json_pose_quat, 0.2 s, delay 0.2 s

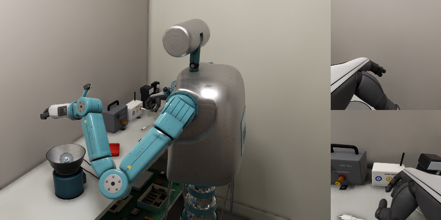R 411 -438 75, 27 49 -83, 86 -50 -2, 11, tips 17 29 106, 18 65 108, 6 43 74. L 547 212 314, 45 -70 -55, -84 -54 -1, 96, tips 15 12 123, 21 -106 124, 4 -106 125. Base. Camera -183 1228 878, 26 -87 -41, -95 -30 4
{"right": {"position": [0.411, -0.438, 0.075], "rotation": [0.154, -0.830, -0.474, -0.250], "gripper": 0.011, "thumb": [0.017, 0.029, 0.106], "index": [0.018, 0.065, 0.108], "middle": [0.006, 0.043, 0.074]}, "left": {"position": [0.547, 0.212, 0.314], "rotation": [0.227, 0.770, -0.424, 0.419], "gripper": 0.096, "thumb": [0.015, 0.012, 0.123], "index": [0.021, -0.106, 0.124], "middle": [0.004, -0.106, 0.125]}, "base": [0.000, 0.000, 0.000]}

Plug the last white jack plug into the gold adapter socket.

{"right": {"position": [0.405, -0.398, 0.063], "rotation": [0.216, -0.747, -0.564, -0.279], "gripper": 0.010, "thumb": [0.018, 0.028, 0.107], "index": [0.018, 0.065, 0.107]}}
